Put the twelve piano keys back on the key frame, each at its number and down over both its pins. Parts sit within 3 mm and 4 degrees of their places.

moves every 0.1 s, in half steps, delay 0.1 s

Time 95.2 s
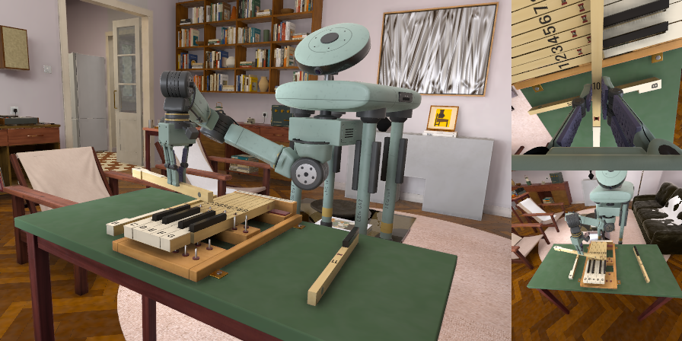C510 R453549492501600499432500427014e469518576

R592500466499400498500e494496473
R592500466499400498500e493494464
R592498466499400498500e486508454
R590498467501402496500e494494452
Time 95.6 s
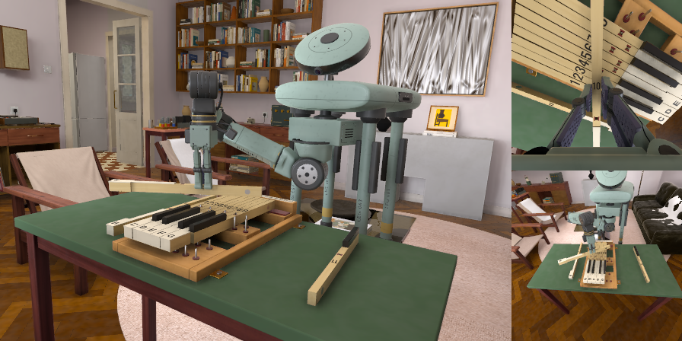C510 R472548486502600500497500400014e468518571

R588500467501404498500e497490447
R584502468501408498500e492502440
R571508472499422498500e488516441
R556514479499436498500e496504457
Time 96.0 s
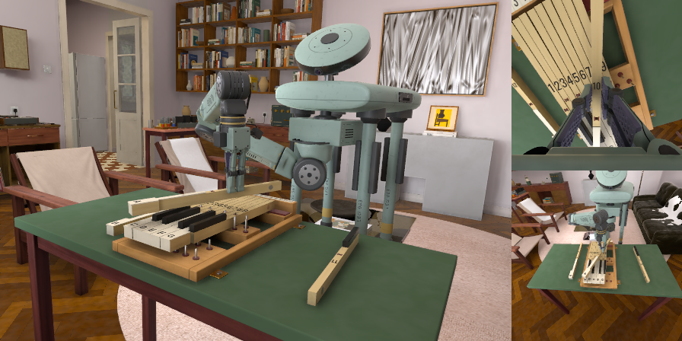C510 R490548479502600503561501421014e466518559

R534512488500462500500e503488482
R517508495500480500500e507482496
R506504498e505490503
hold
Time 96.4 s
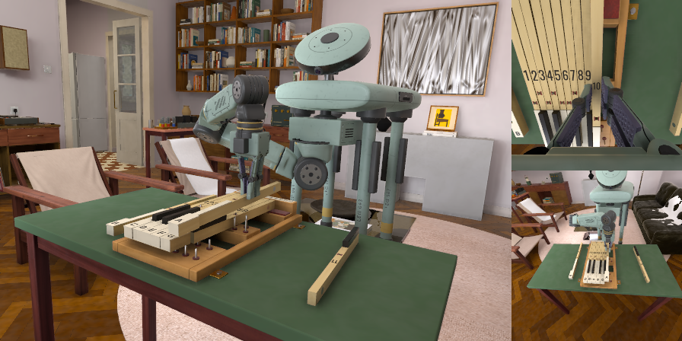C510 R499551476502600504584501446014e466516554

hold
hold
R500504500
R498512501
